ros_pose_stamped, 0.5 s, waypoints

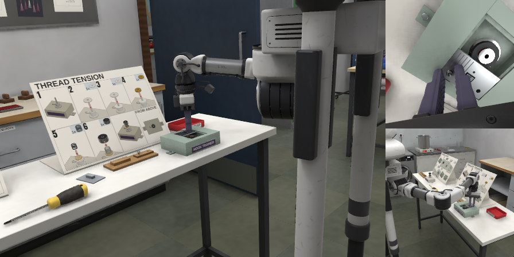R 711 -217 909, 0 -1 -100, -67 74 -1, 15. Camera -114 725 1259, 63 -73 -28, -77 -63 -7
pose: {position: {x: 0.7110, y: -0.2169, z: 0.9087}, orientation: {x: 0.361, y: -0.933, z: 0.003, w: 0.000}}
gripper: {position: 0.0148}

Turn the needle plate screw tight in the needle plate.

pose: {position: {x: 0.7111, y: -0.2171, z: 0.9078}, orientation: {x: 0.792, y: -0.611, z: 0.003, w: 0.000}}
